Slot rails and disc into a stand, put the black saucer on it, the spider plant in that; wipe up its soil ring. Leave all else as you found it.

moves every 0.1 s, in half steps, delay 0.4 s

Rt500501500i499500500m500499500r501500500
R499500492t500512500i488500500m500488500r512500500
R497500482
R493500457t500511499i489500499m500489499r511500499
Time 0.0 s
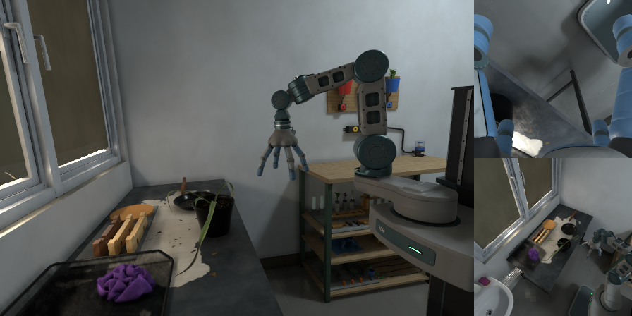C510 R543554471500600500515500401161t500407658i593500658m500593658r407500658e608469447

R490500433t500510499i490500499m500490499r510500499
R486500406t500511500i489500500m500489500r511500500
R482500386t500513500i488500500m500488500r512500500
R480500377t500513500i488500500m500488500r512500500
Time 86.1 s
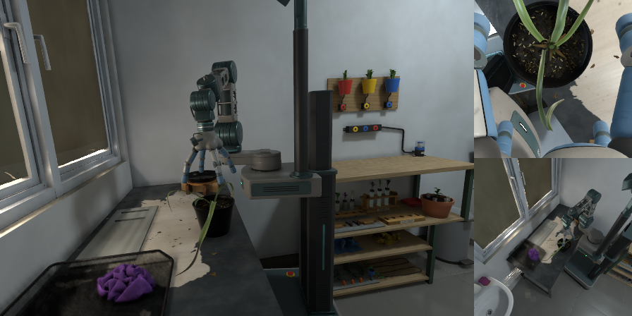C510 R475552457501600502459499591161t500404657i595500656m500596657r405500657e491454519

R500524503t500502501i498500501m500498501
R500548503
R497568503
R499580502
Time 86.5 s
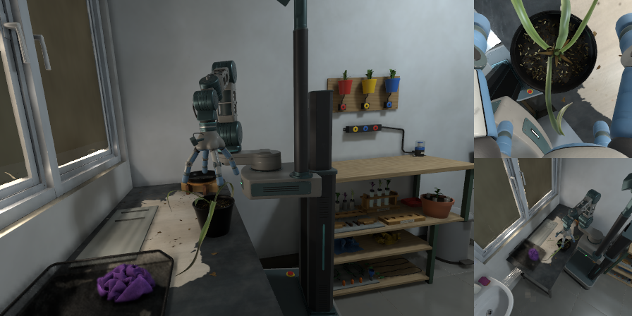C510 R476552456500600500463500593161t500404657i595500656m500596657r405500657e491454518

R499580502499500502500
R502568501
R502554501
R500540500e493512475
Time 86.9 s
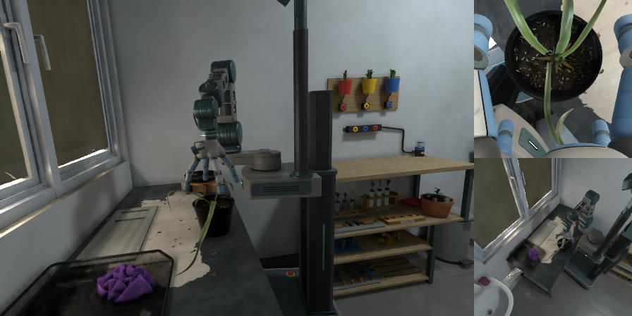C510 R476561456500600501462500593161t500406658i594500657m500594658r407500657e489455513

R499528502
R499514502
R500504500
hold
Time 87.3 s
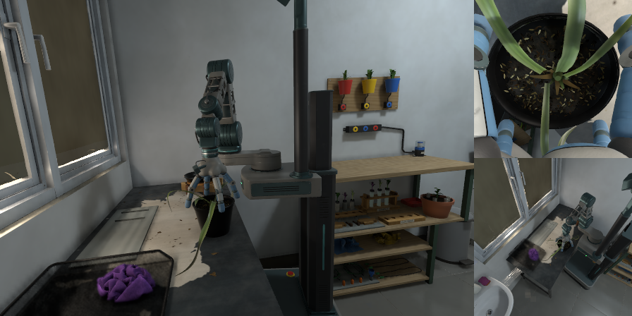C510 R476577456500600500462500593161t500406658i593500657m500594658r407500658e487457501

hold
Rt500505500i495500500m500494500r505500500
hold
Rt500504500i495500500
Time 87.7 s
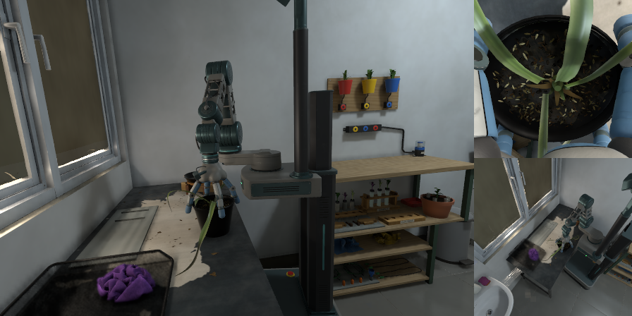C510 R476580456500600500462500593161t500406658i593500657m500594658r407500658e486458500

Rt500504500i495500500m500496500r504500500
Rt500504500i495500500m500496500r505500500
Rt500504500i495500500m500496500
Rt500504500i501500500m500496500r499500500
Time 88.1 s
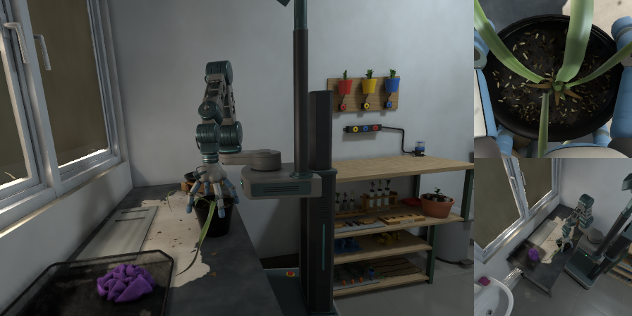C510 R476580456500600500462500593160t500410658i590500658m500590658r410500658e486458500

Rt500499500m500496500
Rm500496499
Rt500503501i495500502m500498501r505500502
Rt500512502i484500503m500489502r516500503
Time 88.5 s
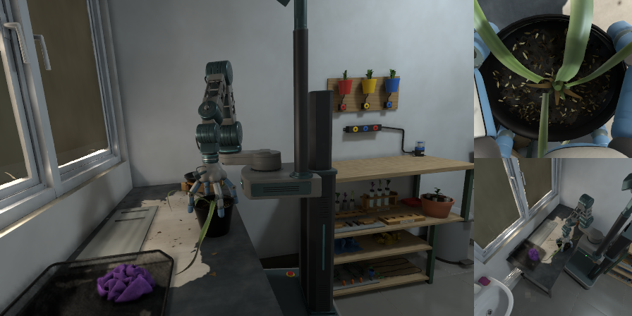C510 R476580456500600500462500593151t500415658i585500657m500584658r414500657e486458500

Rt500519503i475500504m500480504r526500504
Rt500519503i472500504m500475503r527500504
hold
R500494503
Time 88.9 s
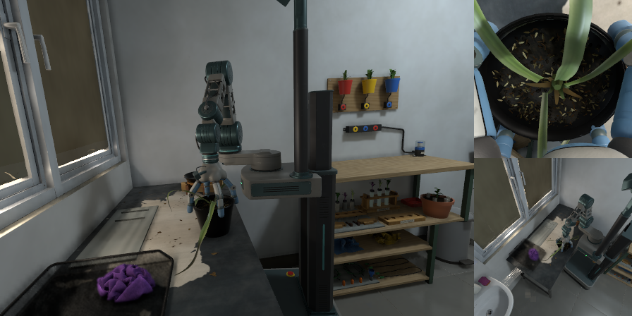C510 R476580456500600500462500593148t500415658i586500658m500582658r413500658e486458500

R499482502
R487464502
R466448505498498499500
R439442516500496500500
R414448523500496500500
